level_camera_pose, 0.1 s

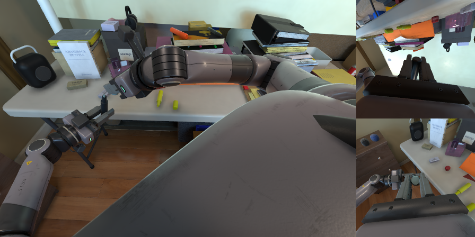R -175 257 361, -76 50 42, 48 0 88, 24. L -247 384 396, 54 5 84, -77 -38 51, 22. Camera 487, 0 73 68, 100 0 0
R456564340424550542548500588024 L438596349554505584423462551022

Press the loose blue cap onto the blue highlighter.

R454565338422549539545500589015 L438596349554505584423462552000
